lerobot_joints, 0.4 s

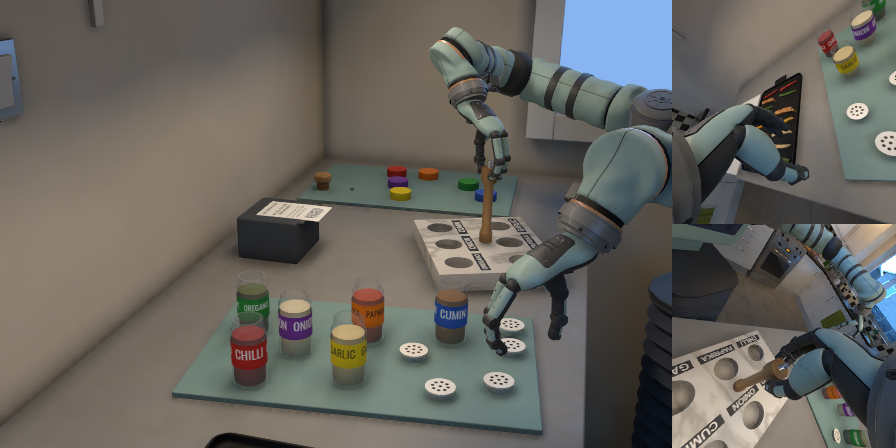R joints 88 88 -52 106 160 -92 -21, 463 -229 162, 0 1 -100, -2 100 1, 28, tips 13 19 104, 20 60 105, 5 60 105. L joints 107 63 -79 76 101 -76 62, 698 240 137, 0 0 -100, -100 0 0, 55, tips 12 -5 104, 20 -73 106, 5 -73 105. Torso joints 154. Base. Camera 1140 851 530, -33 -88 -35, -93 36 -1
{"right_j1.pos": 87.8, "right_j2.pos": 87.6, "right_j3.pos": -52.0, "right_j4.pos": 106.4, "right_j5.pos": 159.8, "right_j6.pos": -92.1, "right_j7.pos": -21.2, "right_grip.pos": 35, "right_thumb_x.pos": 12.6, "right_thumb_y.pos": 19.0, "right_thumb_z.pos": 104.5, "right_index_x.pos": 20.1, "right_index_y.pos": 59.5, "right_index_z.pos": 105.3, "right_middle_x.pos": 5.3, "right_middle_y.pos": 59.6, "right_middle_z.pos": 105.4, "left_j1.pos": 107.4, "left_j2.pos": 63.3, "left_j3.pos": -79.1, "left_j4.pos": 76.1, "left_j5.pos": 101.1, "left_j6.pos": -76.2, "left_j7.pos": 62.4, "left_grip.pos": 69, "left_thumb_x.pos": 12.5, "left_thumb_y.pos": -5.3, "left_thumb_z.pos": 104.4, "left_index_x.pos": 19.8, "left_index_y.pos": -73.2, "left_index_z.pos": 105.5, "left_middle_x.pos": 5.4, "left_middle_y.pos": -73.4, "left_middle_z.pos": 105.1, "t1.pos": 153.7, "forward.pos": 0.0, "left.pos": 0.0, "turn_left.pos": 0.0}

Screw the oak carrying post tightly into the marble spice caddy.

{"right_j1.pos": 87.8, "right_j2.pos": 87.9, "right_j3.pos": -52.1, "right_j4.pos": 107.0, "right_j5.pos": 158.9, "right_j6.pos": -91.0, "right_j7.pos": -20.2, "right_grip.pos": 27, "right_thumb_x.pos": 12.6, "right_thumb_y.pos": 23.0, "right_thumb_z.pos": 104.5, "right_index_x.pos": 20.1, "right_index_y.pos": 55.6, "right_index_z.pos": 105.3, "right_middle_x.pos": 5.3, "right_middle_y.pos": 55.6, "right_middle_z.pos": 105.4, "left_j1.pos": 107.4, "left_j2.pos": 63.3, "left_j3.pos": -79.1, "left_j4.pos": 76.0, "left_j5.pos": 101.1, "left_j6.pos": -76.2, "left_j7.pos": 62.4, "left_grip.pos": 68, "left_thumb_x.pos": 12.3, "left_thumb_y.pos": -5.3, "left_thumb_z.pos": 104.0, "left_index_x.pos": 19.7, "left_index_y.pos": -72.6, "left_index_z.pos": 105.1, "left_middle_x.pos": 5.4, "left_middle_y.pos": -73.6, "left_middle_z.pos": 105.1, "t1.pos": 153.7, "forward.pos": 0.0, "left.pos": 0.0, "turn_left.pos": 0.0}
